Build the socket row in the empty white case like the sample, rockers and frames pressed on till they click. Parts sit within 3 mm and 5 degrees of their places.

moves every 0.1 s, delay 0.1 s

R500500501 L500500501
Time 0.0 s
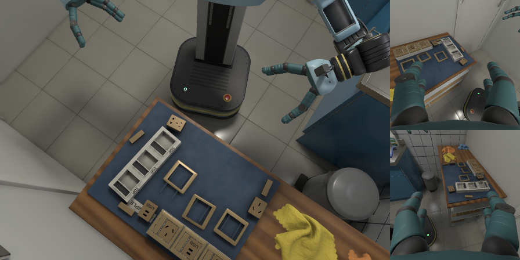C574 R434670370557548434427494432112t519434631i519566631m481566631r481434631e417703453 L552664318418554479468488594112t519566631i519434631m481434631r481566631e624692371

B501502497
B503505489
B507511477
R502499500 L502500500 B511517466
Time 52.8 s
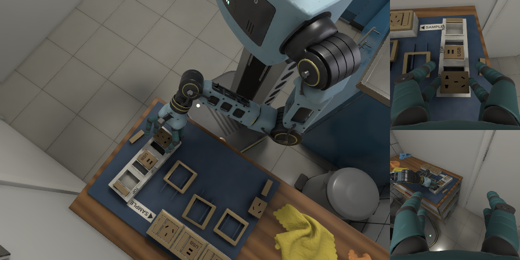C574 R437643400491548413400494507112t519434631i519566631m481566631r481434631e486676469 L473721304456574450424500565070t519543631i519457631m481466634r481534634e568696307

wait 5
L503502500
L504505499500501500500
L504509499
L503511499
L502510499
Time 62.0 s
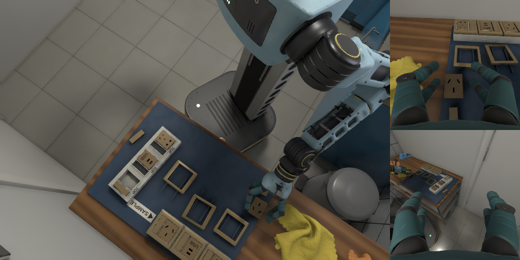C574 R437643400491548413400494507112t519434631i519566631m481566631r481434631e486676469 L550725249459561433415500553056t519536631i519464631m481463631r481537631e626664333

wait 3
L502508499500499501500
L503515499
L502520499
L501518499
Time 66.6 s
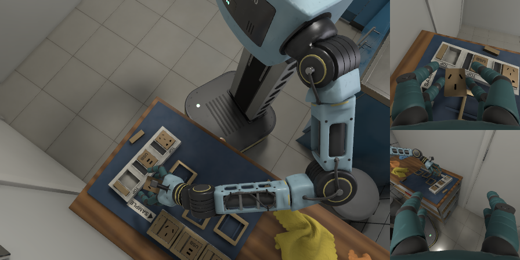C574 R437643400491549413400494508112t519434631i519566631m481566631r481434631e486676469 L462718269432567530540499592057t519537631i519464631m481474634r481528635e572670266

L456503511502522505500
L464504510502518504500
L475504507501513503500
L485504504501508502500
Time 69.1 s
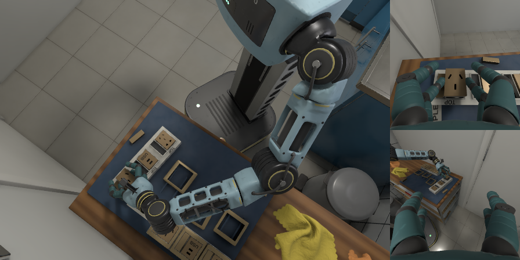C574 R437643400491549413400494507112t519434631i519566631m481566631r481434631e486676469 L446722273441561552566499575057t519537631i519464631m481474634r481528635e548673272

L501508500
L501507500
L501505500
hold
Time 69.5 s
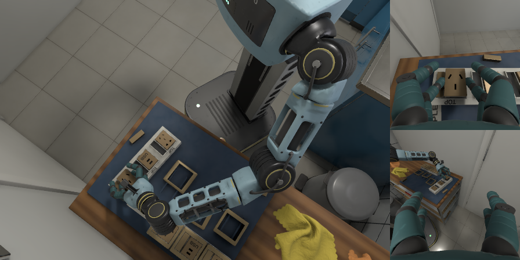C574 R437643400491548413400494507112t519434631i519566631m481566631r481434631e486676469 L446724273441561553566499575057t519537631i519464631m481474634r481528635e547674273

hold
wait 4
Lm500484500r500515500
Lm500478499r500522499
Lm500477499r500523498
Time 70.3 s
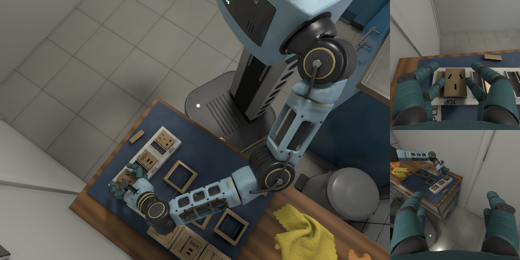C574 R437643400491548413400494507112t519434631i519566631m481566631r481434631e486676469 L446725273441561553566499575057t519537631i519464631m481470635r481532635e547674273

L501500500m500488498r500510498
Lm500501498r500498498
hold
Lm500506498r500494498
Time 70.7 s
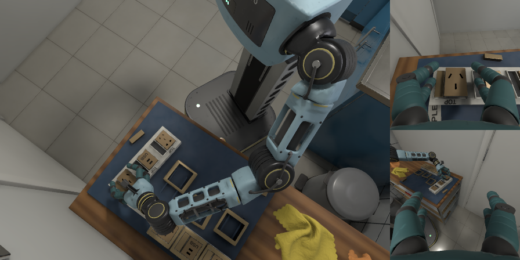C574 R437643400491548413400494507112t519434631i519566631m481566631r481434631e486676469 L446725273441561553566499575057t519537631i519464631m481455633r481545633e547674273

Lr500496498
hold
hold
hold
L502488501t500494500i500506500m500505500r500494500
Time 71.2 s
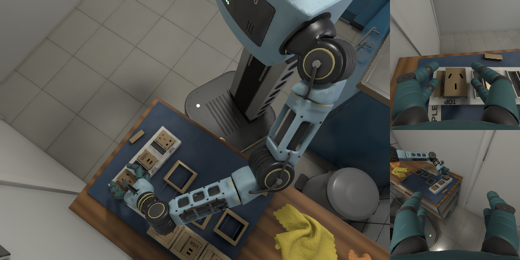C574 R437643400491549413400494507112t519434631i519566631m481566631r481434631e486676469 L446725273441561553566499575057t519537631i519464631m481460631r481540631e547674273

L502479501t500488500i500512500m500512500r500488500
L501479500t500488500i500512500r500488500
L501487500t500488500i500512500m500512500r500488500
Lt500488500i500512500m500513500r500488500
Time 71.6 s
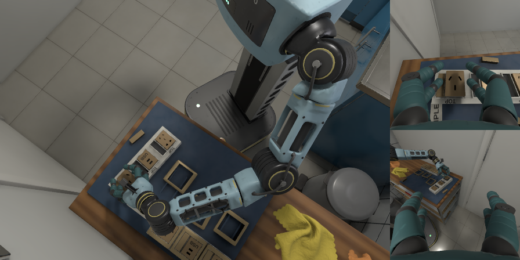C574 R437643400491548413400494507112t519434631i519566631m481566631r481434631e486676469 L446720273441561552566499575032t519524631i519475631m481471631r481529631e549673272

L501498500t500495500i500510500m500513500r500488500
L502499500500499501500t500495500i500505500m500508500r500493500
Li500503500m500506500r500494500
Lt500496499i500505499m500506498r500494498
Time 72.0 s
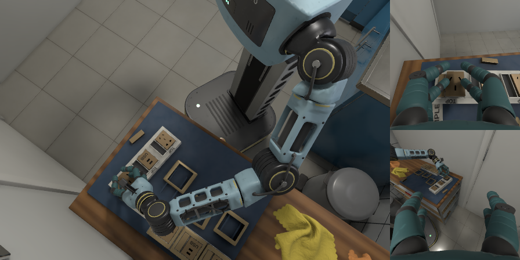C574 R437643400491549413400494507112t519434631i519566631m481566631r481434631e486676469 L446719273440561552566499575016t519516631i519484631m481482631r481518631e549673272

L502500500t500487495i500519492m500519492r500481492
Lt500499500i500500501m500501500r500499500
Lt500503501
L501500500i500491503
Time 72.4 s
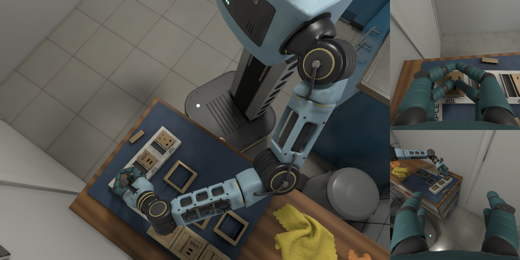C574 R437643400491548413400494507112t519434631i519566631m481566631r481434631e486676469 L446719273440561552565500576006t519512630i519490630m481489630r481511629e550673272

L501501500
L501506500i500498500
L501511500
L501515501
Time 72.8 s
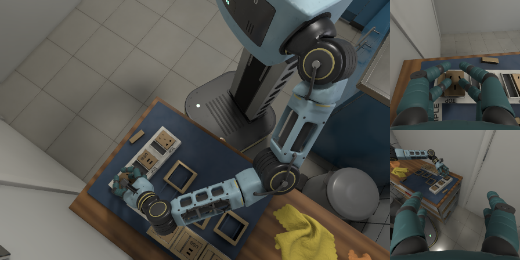C574 R437643400491549413400494507112t519434631i519566631m481566631r481434631e486676469 L446721273440561552565500576014t519515631i519485631m481485631r481515631e549674272

L501516501
L502519500
L502521500
L502521499
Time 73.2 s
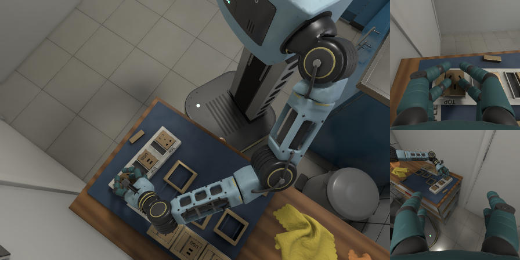C574 R438643401491548413400494508112t519434631i519566631m481566631r481434631e486676469 L446725273440560552565500576014t519515631i519485631m481485631r481515631e547674274

L502520499
Lr500500501
L501514501499500499500m500499501
hold
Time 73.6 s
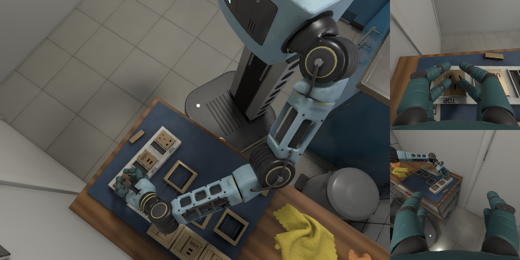C574 R438643401491548413400494507112t519434631i519566631m481566631r481434631e486676469 L446726273439560552565501576014t519515631i519485631m481485631r481515630e547675274

hold
L500514500
Lr500501502
L500508500t500513500i500487500m500485501r500515502
L500497502t500525500i500475500m500469500r500531501
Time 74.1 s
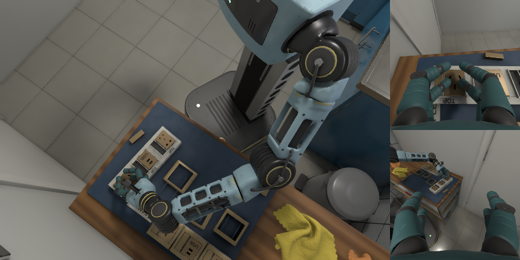C574 R438643401491548413400494508112t519434631i519566631m481566631r481434631e486676469 L446726273439561551565501576014t519515631i519485631m481485631r481515630e547675274

L501489513499501498500t500526500i500474500m500461498r500540499
L502483532498503497500m500465497r500541498
L503482550496505496500m500479498r500512499e513498494
L505486561495506495500t500502500m500500501r500497500
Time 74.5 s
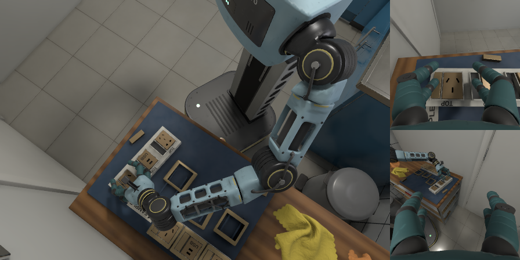C574 R437643399491549413400494507112t519434631i519566631m481566631r481434631e486676469 L446723279442563551566500575066t519542631i519460631m481450630r481552630e551675273

L505493565495506494500m500508502r500491501
L504499565495506494500m500509502r500493501
L503504560495506495500
L503507551496505496500m500503500r500498500
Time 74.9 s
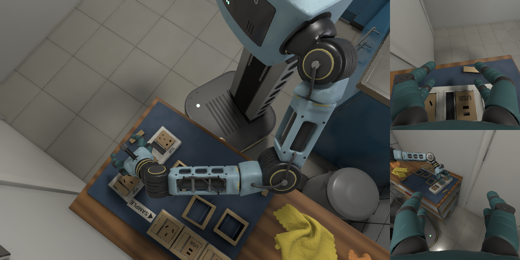C574 R437643400491548413400494507112t519434631i519566631m481566631r481434631e486676469 L447721300450570551571500570069t519543631i519457631m481455631r481545631e551676273

L504509538497504497500
L503509524498503498500
L502507512
hold
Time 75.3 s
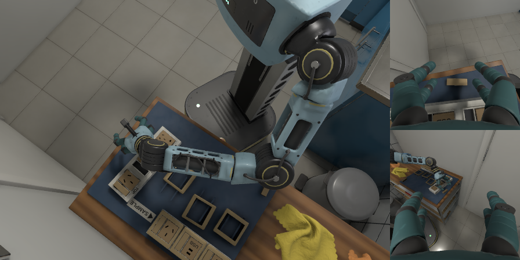C574 R437643400491548413400494507112t519434631i519566631m481566631r481434631e486676469 L448724312455574550574500567069t519543631i519457631m481457631r481543631e549677276

hold
hold
hold
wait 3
L502506500
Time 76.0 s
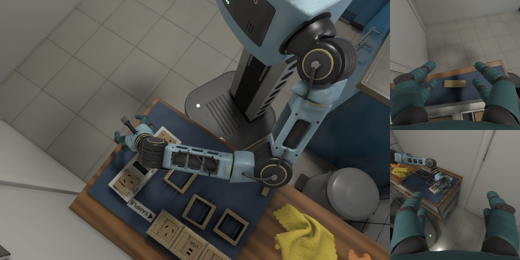C574 R437643400491548413400494507112t519434631i519566631m481566631r481434631e486676469 L448725313455574550574500567069t519543631i519457631m481457631r481543631e549677276

L502513500
L502520500
L502522499
L502520500
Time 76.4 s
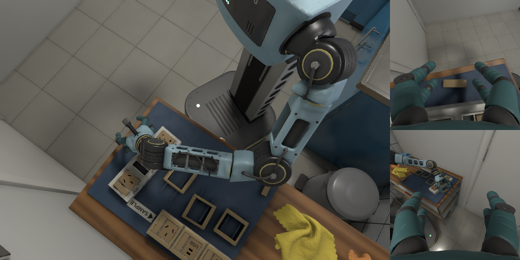C574 R437643400491548413400494508112t519434631i519566631m481566631r481434631e486676469 L448731313455574550575500567069t519543631i519457631m481457631r481543631e549679278

L502517500
L501512500
L501507500
hold
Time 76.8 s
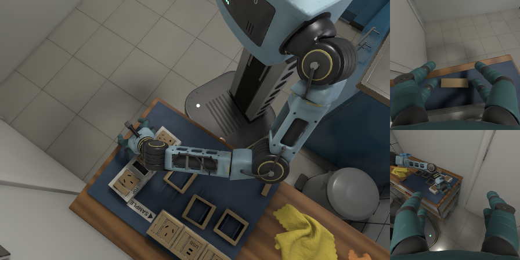C574 R437643400491548413400494508112t519434631i519566631m481566631r481434631e486676469 L448735313455574550575500567069t519543631i519457631m481457631r481543631e548680279

hold
L501500500
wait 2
Lm500513500r500487500
Lm500511501r500489501
Lm500510501r500490501
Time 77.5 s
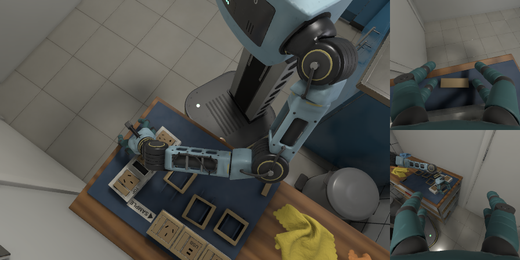C574 R437643400491548413400494507112t519434631i519566631m481566631r481434631e486676469 L448736313455574550574500567069t519543631i519457631m481462631r481538631e548680279

Lm500509501r500491501
Lm500509501r500491501
Lm500510500r500490500
Lr500490500
hold
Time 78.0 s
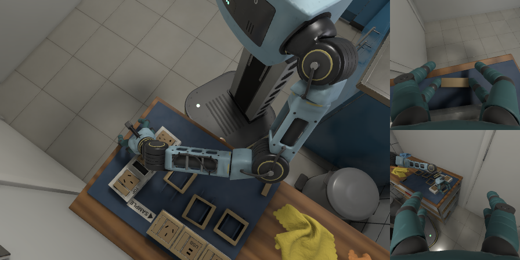C574 R437643400491548413400494507112t519434631i519566631m481566631r481434631e486676469 L449736313455574550574500567069t519543631i519457631m481466633r481534633e548680279

hold
L501491498500496500500
L502482496500492500500
L502476492500486500500
L503477488500481500500
L503481486500478500500
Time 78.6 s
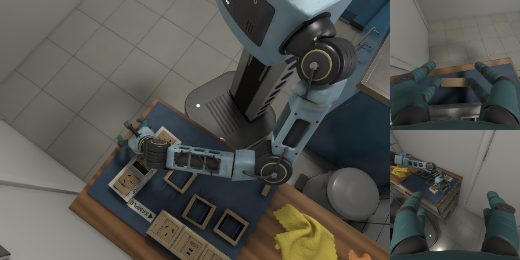C574 R437643400491548413400494507112t519434631i519566631m481566631r481434631e486676469 L449730311451575545567500574069t519543631i519457631m481466633r481534634e552679277

L503485486500477501500e516498494
L503488486500476501500
L502490486500476501500
L503492486500476500500
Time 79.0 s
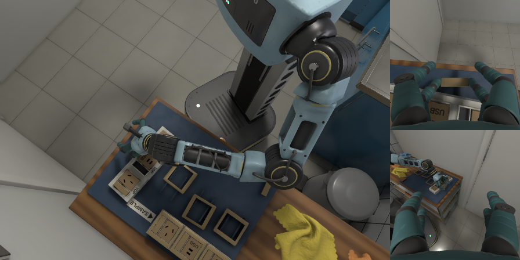C574 R437643400491548413400494507112t519434631i519566631m481566631r481434631e486676469 L449725306440575530545500589069t519543631i519457631m481466633r481534634e558679275

L503493486500476500500
L503494486500476501500
L503494486500476501500
L503495486500476501500
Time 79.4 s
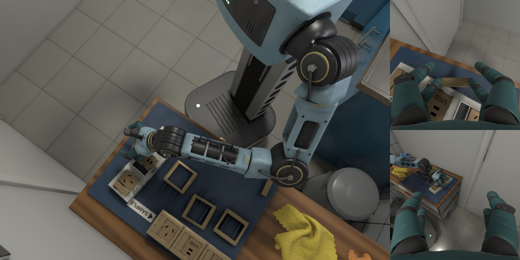C574 R437643400491548413400494507112t519434631i519566631m481566631r481434631e486676469 L450723301434574512519500598069t519543631i519457631m481466633r481534634e561682278

L503496486500476500500
L503497485500476500500
L504497485500476500500e499510514
L504498485499476501500e497510515
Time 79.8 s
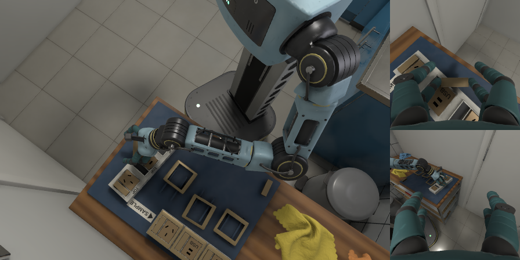C574 R437643400491548413400494507112t519434631i519566631m481566631r481434631e486676469 L450722295433574494491500600069t519543631i519457631m481466633r481534634e562686283

L504498486499476501500e495510516
L503498486499476501500e493510518
L503499486500476500500e491509518
L504500486500476500500e490508518
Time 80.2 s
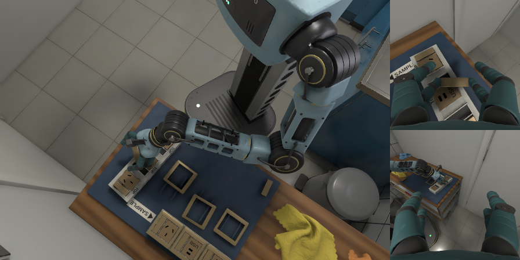C574 R437643400491549413400494508112t519434631i519566631m481566631r481434631e486676469 L451722290437574476464500593069t519543631i519457631m481466633r481534634e560689289

L504501487500476500500e488507518
L504502486499476500500
L504502486499477500500
L504503488500479500500
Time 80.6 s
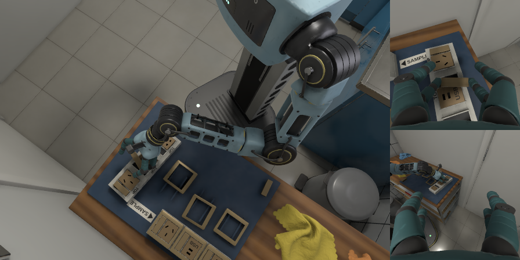C574 R437643400491548413400494508112t519434631i519566631m481566631r481434631e486676469 L452722285446574460440500580069t519543631i519457631m481466633r481534634e556691294

L503503490500483500500
L503504493500488500500
L502504495499492500500
hold
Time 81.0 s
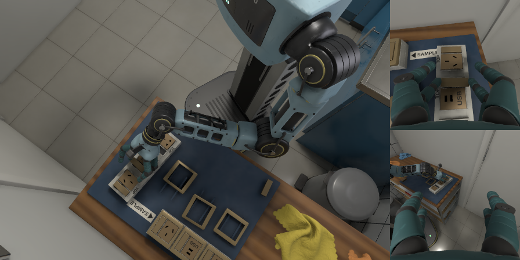C574 R437643400491548413400494508112t519434631i519566631m481566631r481434631e486676469 L453724282455574450426500568069t519543631i519457631m481466633r481534634e553692298

hold
hold
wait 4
L502502499
L503504498
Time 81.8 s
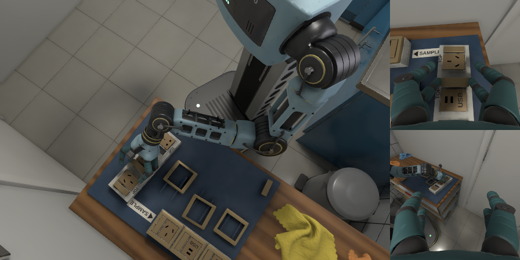C574 R437643400491548413400494507112t519434631i519566631m481566631r481434631e486676469 L453724281456574449425501566069t519543631i519457631m481466633r481534634e553692299

L503507498
L502508499
L502507499
L501506500
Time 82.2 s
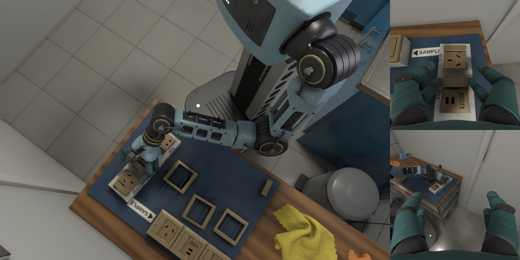C574 R437643400491548413400494507112t519434631i519566631m481566631r481434631e486676469 L454726281456574449425501566069t519543631i519457631m481466633r481534634e554693299

L501504500
L501503500
hold
hold
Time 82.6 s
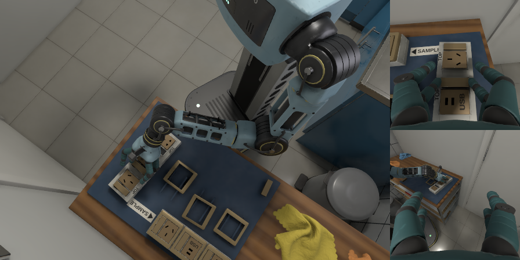C574 R437643400491548413400494507112t519434631i519566631m481566631r481434631e486676469 L454728281456574449425501566069t519543631i519457631m481466633r481534634e554693299

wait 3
Lm500486500r500513500
Lm500485499r500515499
Lm500485499r500515499
Lm500493498r500509498
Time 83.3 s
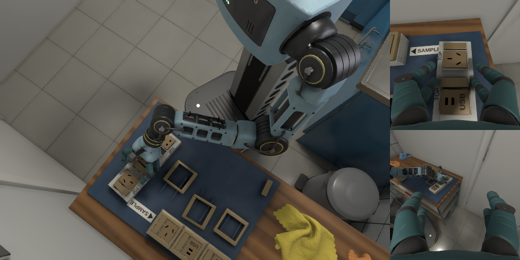C574 R437643400491548413400494507112t519434631i519566631m481566631r481434631e486676469 L454728281456574449425501566069t519543631i519457631m481454633r481546633e554693299

Lm500501499r500500499
Lm500504499r500497499
Lr500496499
hold
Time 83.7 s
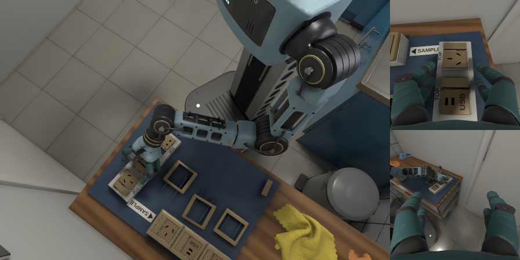C574 R437643400491548413400494507112t519434631i519566631m481566631r481434631e486676469 L454728281456574449425501566069t519543631i519457631m481455632r481545632e554693299

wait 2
L502493499
L503487498e500498494
L508486495499500499500
L513488491498500497500
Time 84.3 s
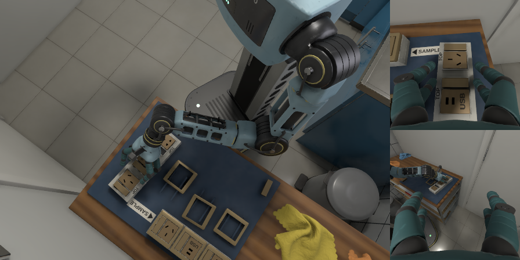C574 R437643400491548413400494507112t519434631i519566631m481566631r481434631e486676469 L454726281456574449425501566069t519543631i519457631m481455631r481545631e554692298

L518493487497500496500
L519496485496500495500
L518499486496500496500
L516502488496500496500
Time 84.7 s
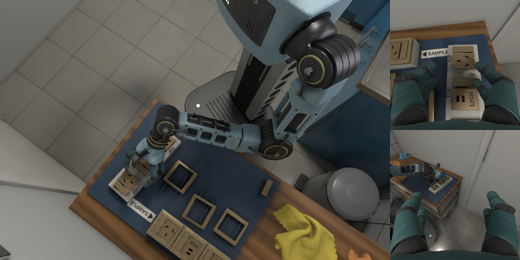C574 R437643400491548413400494507112t519434631i519566631m481566631r481434631e486676469 L459723276459574446425507566069t519543631i519457631m481455631r481545631e558692295

L511508493
L506512496
L503514499
L502514499
